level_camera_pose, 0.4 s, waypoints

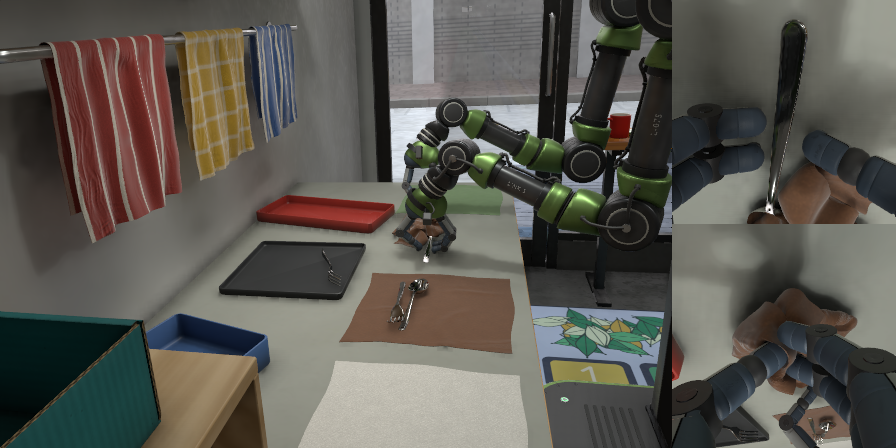R 186 446 1414, -10 91 -41, 94 -4 -33, 0, tips 0 -6 145, 12 5 148, -12 7 147. L 175 508 1234, 2 99 11, -98 0 21, 20, tips 0 19 129, 12 -18 131, -12 -18 131. Base. Camera 515, -2 33 94, 100 6 0
R546611603490591459594496467000t500500500i500500500m500500500 L544627559502599511402500521020t500500500i500500500m500500500 B500500500

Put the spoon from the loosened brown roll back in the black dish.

R546611603490591459594495466000t500520488i500481490m500481491 L544628559502599511402500521020t500499500
